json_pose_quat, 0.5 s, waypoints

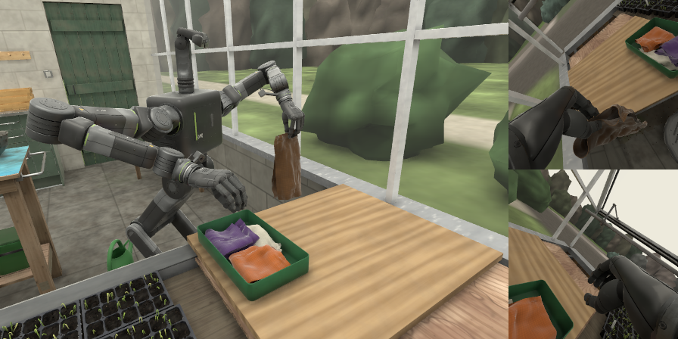R 426 -396 1011, 57 0 -82, 82 0 57, 20, tips 15 30 124, 21 64 125, 4 65 125, -12 65 122, -27 67 109. L 383 169 1054, -5 3 -100, -85 52 6, 0, tips 15 -35 125, 22 -50 126, 4 -50 126, -12 -47 122, -28 -50 109. Base. Camera 772 -1008 1379, -40 84 -36, 91 42 -4
{"right": {"position": [0.426, -0.396, 1.011], "rotation": [0.211, 0.676, 0.675, 0.210], "gripper": 0.020, "thumb": [0.015, 0.030, 0.124], "index": [0.021, 0.064, 0.125], "middle": [0.004, 0.065, 0.125], "ring": [-0.012, 0.065, 0.122], "little": [-0.027, 0.067, 0.109]}, "left": {"position": [0.383, 0.169, 1.054], "rotation": [0.016, 0.490, -0.871, -0.024], "gripper": 0.000, "thumb": [0.015, -0.035, 0.125], "index": [0.022, -0.050, 0.126], "middle": [0.004, -0.050, 0.126], "ring": [-0.012, -0.047, 0.122], "little": [-0.028, -0.050, 0.109]}, "base": [0.000, 0.000, 0.000]}

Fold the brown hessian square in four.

{"right": {"index": [0.021, 0.065, 0.125], "little": [-0.028, 0.066, 0.109]}, "left": {"position": [0.381, 0.171, 1.037], "thumb": [0.017, -0.055, 0.119], "index": [0.020, -0.040, 0.121], "middle": [0.004, -0.045, 0.124], "little": [-0.028, -0.049, 0.109]}}
